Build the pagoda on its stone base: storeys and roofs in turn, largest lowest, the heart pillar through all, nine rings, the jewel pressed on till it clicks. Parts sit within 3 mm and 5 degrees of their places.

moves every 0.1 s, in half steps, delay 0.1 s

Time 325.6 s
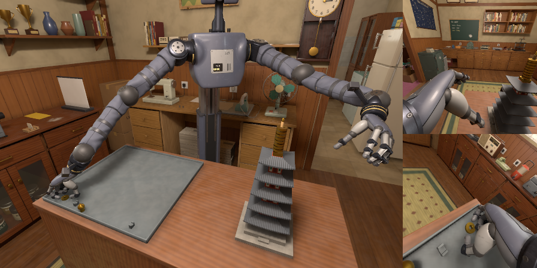C525 R359643406501599490400500493022t516521606i517573607m507543574r490540566l479539560e414555476 L604570374433571478498528596096t515512623i521394624m504394625r487393622l472396602e611535481

Ri501495500
Ri500495500
Ri500495500
Rt500502500i500495500
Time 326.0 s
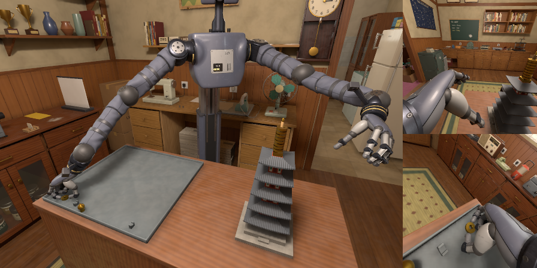C525 R360644406501599490400500493015t517525606i517567607m507543574r490540566l479539560e414555476 L604570374433571478498528596096t515512623i521394624m504394625r487393622l472396602e611535481

Rt500503500i500495500
Rt500504500i500498500
Rt500501499m500500499r500500499l500500499
Rt500503499i500497498m500500497r500500497l500500497
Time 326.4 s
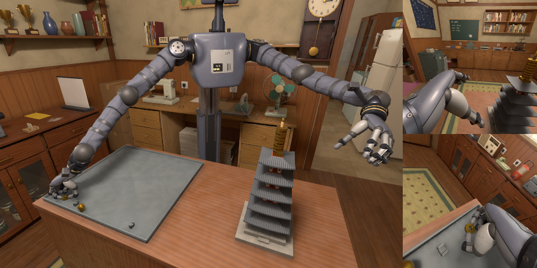C525 R359643406501599490400500493012t517527606i518564608m507543574r490540566l479539560e414555476 L604570374433571478498528596096t515512623i521394624m504394625r487393622l472396602e611535481

R500500500i501496498l501500497
R500482500t501504499i501495498m500500497r500500497
R502460500m500500497r500500497l501501498
R508438498500496500500m500500497l501500498e446452532
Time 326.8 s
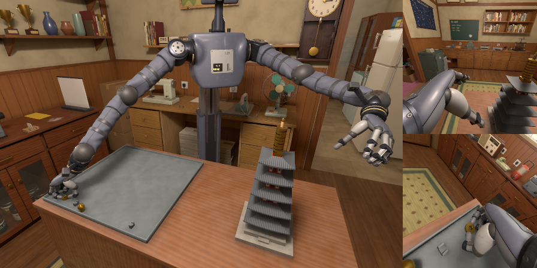C525 R359641406501599490400500493011t517528606i518564607m507543571r490540563l479539557e409553479 L604570374433571478498528596096t515512623i521394624m504394625r487393622l472396602e611535481

R520422496500494500500m500500497r500500497l500500498
R538410494500490500500m500500497r500500497l500500498
R556402488500484498500
R572404486500482498500m500500497r500501497l500501498
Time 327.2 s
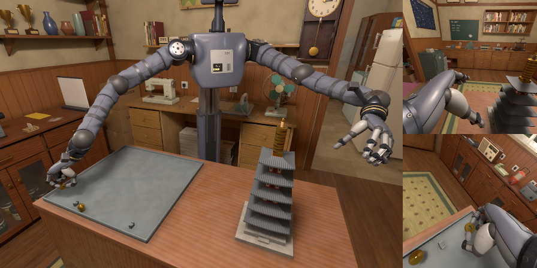C525 R368620404501599490401499485010t518528607i518564607m507543567r490540559l479540554e398539487 L604570374433571478498528596096t515512623i521394624m504394625r487393622l472396602e611535481

R582408485500480498500
R590416483502480498500
R596422481502482500500t499503498m500501498r500501499l500501498
R602426479500482500500
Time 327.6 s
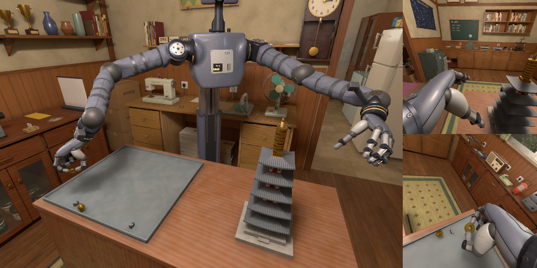C525 R384604401503599490404500473010t518528607i518564607m507544565r490541557l478541552e394530489 L604570374433571478498528596096t515512623i521394624m504394625r487393622l472396602e611535481

R604430479500480498500
R606436481500480498500m500501499r499501499
R606440479500482500500
R608444479500482500500e524520464
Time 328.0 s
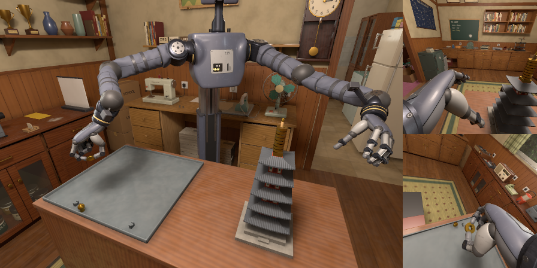C525 R408589397504599491409500459011t517529606i518564607m507545563r490542556l478542551e396531485 L604570374433571478498528596096t515512623i521394624m504394625r487393622l472396602e611535481

R610446479500482498500e530520456
R610448479500482498500
R612450479500480500500
R612452479500480500500
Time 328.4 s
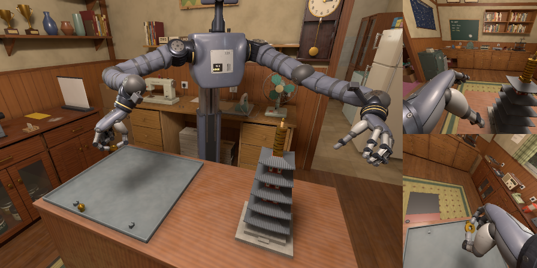C525 R432577393506599491415500447011t517529606i518564607m507545562r490542556l478542551e405537474 L604570374433571478498528596096t515512623i521394624m504394625r487393622l472396602e612535481

R612456479500482500500
R614456479500482500500
R614456479500482500500e570504438
R614458479500482500500e572496440
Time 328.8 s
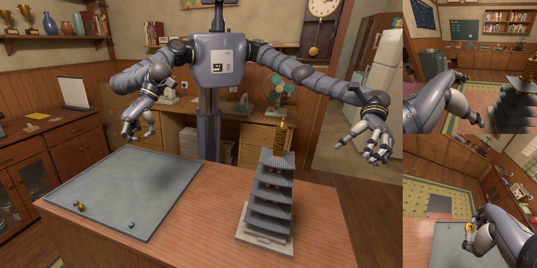C525 R461565388506599492425500434011t517529606i518564607m507545562r490542556l478542551e419540461 L604570374433571478498528596096t515512623i521394624m504394625r487393622l472396602e612535481

R614460479500482498500e576492445
R616462479500482498500
R616462477500480500500
R616464479500480500500
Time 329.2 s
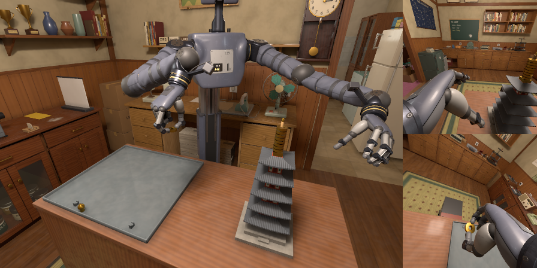C525 R484558383508599493434500425011t517529606i518564607m507545562r490542556l478542551e438538449 L604570374433571478498528596096t515512623i521394624m504394625r487393622l472396602e611535481

R616464479500482500500
R618466479498482500500
R618468479498482498500e592468475
R616470479500482498500e592462481
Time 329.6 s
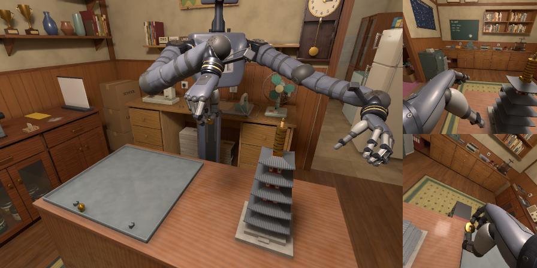C525 R510550379508600495446500416011t517529606i518564607m507545562r490542556l478542551e459532442 L604570374433571478498528596096t515512623i521394624m504394625r487393622l472396602e611535481

R616470479500482500500e596456487
R614474479498482500500
R608478481498484498500
R592484483498486498500
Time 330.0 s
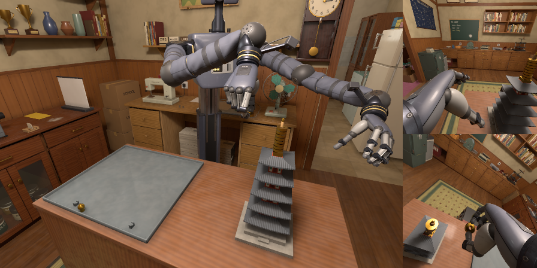C525 R539544374509600496459500409011t517529606i518564607m507545562r490542556l478542551e481523441 L604570374433571478498528596096t515512623i521394624m504394625r487393622l472396602e612535481

R572490486498490498500
R548500490
R528508492
R512508496
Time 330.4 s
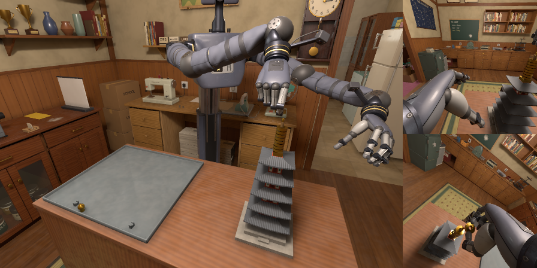C525 R551543372510599496463500407011t517529606i518564607m507545562r490542556l478542551e493518443 L604570374433571478498528596096t515512623i521394624m504394625r487393622l472396602e612535481

R502504498500500500500
hold
R500498502
hold
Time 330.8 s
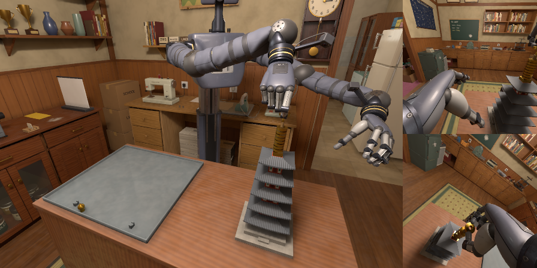C525 R552544371510599496463500407011t517529606i518564607m507545562r490542556l478542551e494518444 L604570374433571478498528596096t515512623i521394624m504394625r487393622l472396602e612535481

R498506500
R498512500
R498518500500500498500
R498520500498500496500
